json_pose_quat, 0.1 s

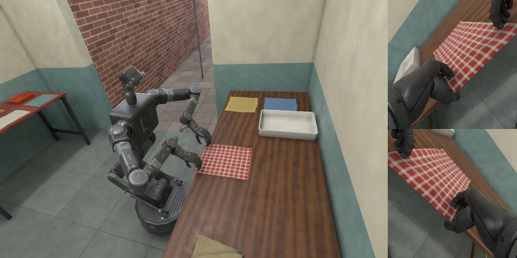R 409 -105 33, 10 -2 -99, 97 21 10, 43, tips 15 17 124, 21 76 125, 4 76 125, -13 77 122, -27 78 109. L 410 114 33, 10 2 -99, -97 22 -9, 43, tips 15 -18 124, 21 -76 126, 4 -76 125, -13 -77 122, -27 -78 109. Base. Camera 819 -955 986, -33 75 -58, 94 31 -13
{"right": {"position": [0.409, -0.105, 0.033], "rotation": [0.044, 0.627, 0.777, 0.026], "gripper": 0.043, "thumb": [0.015, 0.017, 0.124], "index": [0.021, 0.076, 0.125], "middle": [0.004, 0.076, 0.125], "ring": [-0.013, 0.077, 0.122], "little": [-0.027, 0.078, 0.109]}, "left": {"position": [0.410, 0.114, 0.033], "rotation": [0.044, -0.623, 0.781, -0.025], "gripper": 0.043, "thumb": [0.015, -0.018, 0.124], "index": [0.021, -0.076, 0.126], "middle": [0.004, -0.076, 0.125], "ring": [-0.013, -0.077, 0.122], "little": [-0.027, -0.078, 0.109]}, "base": [0.000, 0.000, 0.000]}

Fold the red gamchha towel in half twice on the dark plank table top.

{"right": {"position": [0.407, -0.105, 0.030], "rotation": [0.082, 0.650, 0.751, 0.083], "gripper": 0.044, "thumb": [0.015, 0.018, 0.124], "middle": [0.004, 0.077, 0.125], "ring": [-0.013, 0.076, 0.122], "little": [-0.027, 0.079, 0.109]}, "left": {"position": [0.408, 0.116, 0.030], "rotation": [0.082, -0.648, 0.753, -0.082], "gripper": 0.044, "index": [0.021, -0.076, 0.125], "ring": [-0.013, -0.076, 0.122], "little": [-0.027, -0.079, 0.109]}}
